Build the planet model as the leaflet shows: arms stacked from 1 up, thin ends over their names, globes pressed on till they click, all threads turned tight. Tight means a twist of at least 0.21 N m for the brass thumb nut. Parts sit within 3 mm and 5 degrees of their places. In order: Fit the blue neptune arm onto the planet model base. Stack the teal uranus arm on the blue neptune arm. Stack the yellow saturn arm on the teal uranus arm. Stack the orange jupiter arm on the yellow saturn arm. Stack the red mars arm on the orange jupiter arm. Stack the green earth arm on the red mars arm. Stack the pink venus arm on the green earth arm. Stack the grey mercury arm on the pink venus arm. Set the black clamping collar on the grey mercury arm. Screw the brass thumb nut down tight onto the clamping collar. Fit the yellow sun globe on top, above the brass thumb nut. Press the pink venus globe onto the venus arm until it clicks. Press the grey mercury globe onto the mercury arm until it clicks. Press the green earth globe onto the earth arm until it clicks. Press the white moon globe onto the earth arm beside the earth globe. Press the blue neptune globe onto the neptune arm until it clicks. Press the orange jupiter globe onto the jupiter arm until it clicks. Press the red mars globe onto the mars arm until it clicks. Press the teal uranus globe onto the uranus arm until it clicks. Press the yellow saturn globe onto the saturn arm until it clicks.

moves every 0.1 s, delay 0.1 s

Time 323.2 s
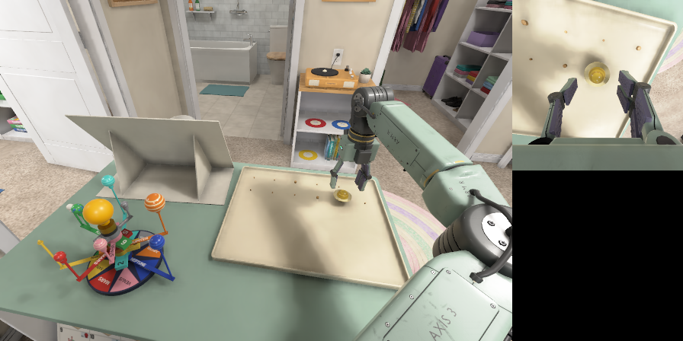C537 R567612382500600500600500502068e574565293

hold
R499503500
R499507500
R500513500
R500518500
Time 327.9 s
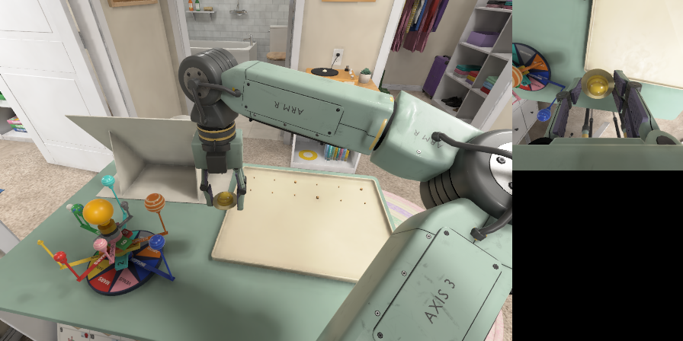C537 R484586339501600500600499502051e560541299

R445487482e461497532
R445486482e457497530
R444487483e452501531
R444488484e449498526
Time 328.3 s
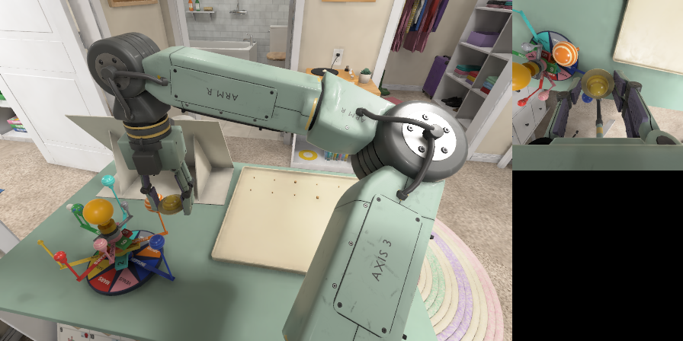C537 R460580331500600500600500502051e543539313

R443488485e447492519
R443487485e443498518
R443488486e442500514
R443492487e443495506
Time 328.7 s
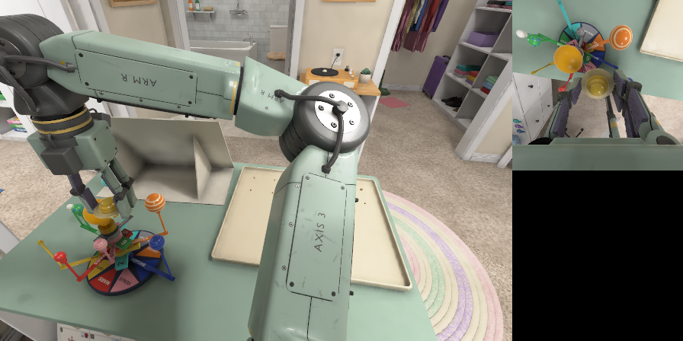C537 R435575324501600500600499502051e519537322

R443496487e445492500
R445500489e445502501
R453508492e452513504
R460515494e461515503
